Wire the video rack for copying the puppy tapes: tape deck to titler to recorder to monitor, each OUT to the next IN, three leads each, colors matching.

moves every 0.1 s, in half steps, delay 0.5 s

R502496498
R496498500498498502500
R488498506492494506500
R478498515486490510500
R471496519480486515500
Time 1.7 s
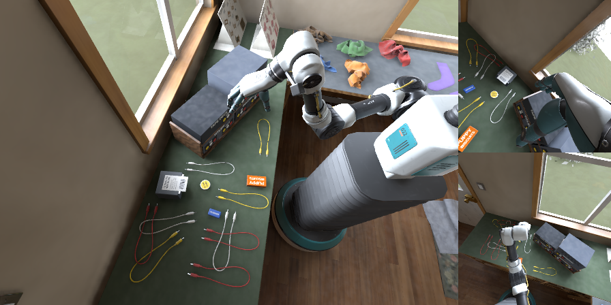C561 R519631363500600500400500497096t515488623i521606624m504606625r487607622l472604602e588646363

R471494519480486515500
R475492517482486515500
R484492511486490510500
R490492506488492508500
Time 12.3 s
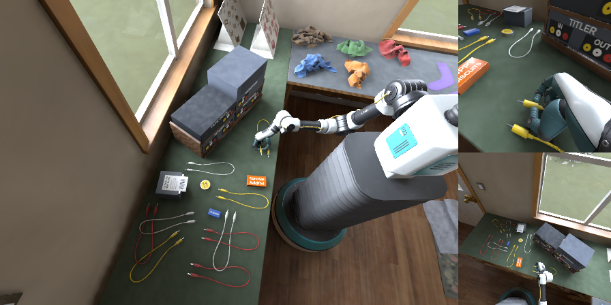C561 R551759397499585447400501504000t518535606i520556608m507544564r490541557l478541552e656719414

R511378476484498491500t501508496i501492496
R511378476484498489500t501509496
R511380478486498488500i502491495
R509380478486498488500t502510496
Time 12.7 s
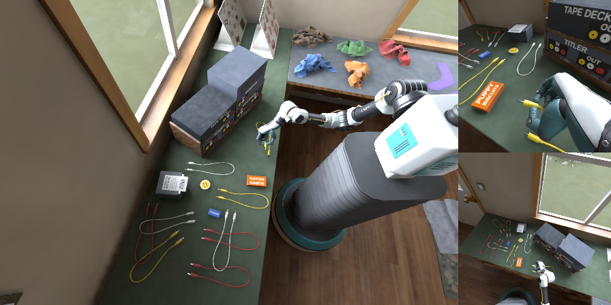C561 R554737393500578437400505506001t518534606i519556608m507545563r490542556l478541551e657717420

R509378478488498488500
R511378476488500488500
R511378476488502488500
R511380476486502490500
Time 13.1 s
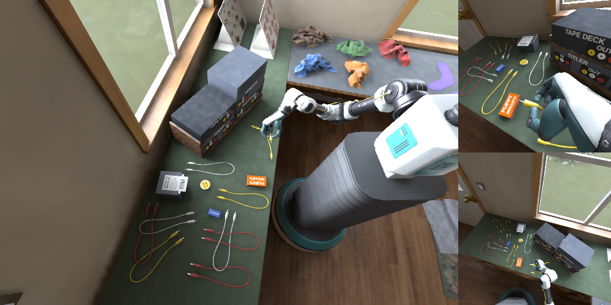C561 R556711388506569428401514505001t518535606i519556608m507545563r490543556l478541551e649712430

R509380480486504490500
R509378482486504490500
R509376482486506490500t501508496
R507376482486508492500t501507497i501492496r500501499
